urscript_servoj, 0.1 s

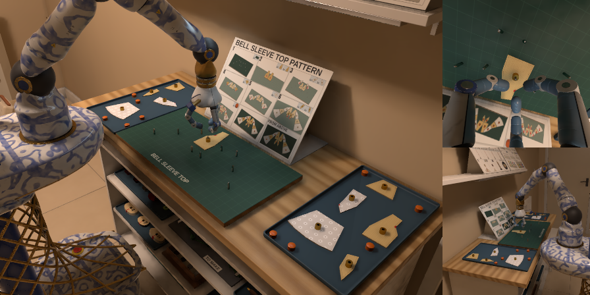R joints 47 36 18 100 -15 46 -102, 460 -261 71, 0 -1 -100, 16 99 -1, 27, tips 0 -21 133, 18 11 133, -19 11 133. Torso joints 508. Base. Camera -199 -1088 693, 55 63 -55, 76 -65 0
servoj([0.8143, 0.6292, 0.3187, 1.7464, -0.2690, 0.8078, -1.7752])
rq_move(207)
set_thumb([0.000, -0.021, 0.133])
set_index([0.018, 0.011, 0.133])
set_middle([-0.019, 0.011, 0.133])
set_torso([0.508])
set_base([0.000, 0.000, 0.0000])

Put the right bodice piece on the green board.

servoj([0.8145, 0.6311, 0.3187, 1.7441, -0.2691, 0.8088, -1.7759])
set_base([0.001, -0.006, 0.0000])
